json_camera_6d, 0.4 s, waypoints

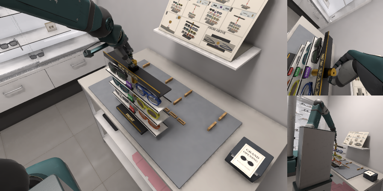R -46 -132 647, 45 62 64, -7 -69 72, 14, tips 14 26 124, 16 66 125, 6 43 72. Base. Camera 712, -3 -70 -71
{"arm": {"position": [-0.046, -0.132, 0.647], "rotation": [-0.893, 0.364, 0.266, -0.068, -0.692, 0.718], "gripper": 0.014, "thumb": [0.014, 0.026, 0.124], "index": [0.016, 0.066, 0.125], "middle": [0.006, 0.043, 0.072]}, "base": [0.000, 0.000, 0.000]}

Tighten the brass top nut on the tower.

{"arm": {"position": [-0.043, -0.133, 0.646], "rotation": [-0.848, -0.392, 0.356, 0.530, -0.620, 0.578], "gripper": 0.000, "thumb": [0.016, 0.040, 0.121], "index": [0.017, 0.054, 0.122], "middle": [0.006, 0.043, 0.067]}, "base": [0.000, 0.000, 0.000]}
